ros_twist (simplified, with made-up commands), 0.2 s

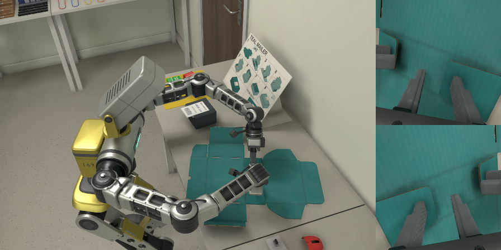R 555 -46 38, 0 50 -87, -1 87 50, 35. L 555 55 38, 0 -50 -87, -1 87 -50, 35. Base. Camera 461 -965 1187, -11 73 -67, 99 10 -6

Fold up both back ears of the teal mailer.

right_twist: {linear: {x: 0.000, y: 0.010, z: -0.046}, angular: {x: 0.00, y: 0.00, z: 0.00}}
right_gripper: {position: 0.035}
left_twist: {linear: {x: -0.001, y: -0.010, z: -0.046}, angular: {x: 0.00, y: 0.00, z: 0.00}}
left_gripper: {position: 0.035}
cmd_vel: {linear: {x: 0.000, y: 0.000}, angular: {z: 0.00}}
